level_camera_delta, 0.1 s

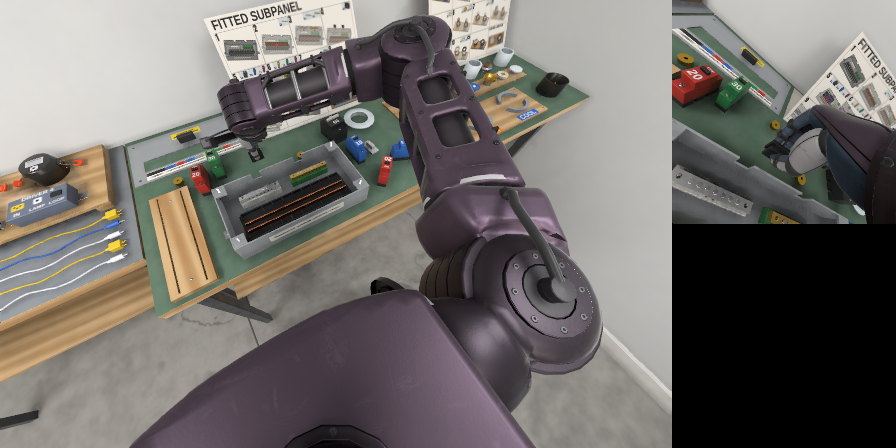R -201 408 417, 0 100 1, -41 -1 91, 9, tips 12 28 104, 20 49 105, 5 50 105, -9 35 48, -18 34 44. Base. Camera 1364, 0 88 47, 100 0 0

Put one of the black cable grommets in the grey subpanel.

R491510476499489500491t502514495i498492497m500493497r500500500l500501499 B500500500
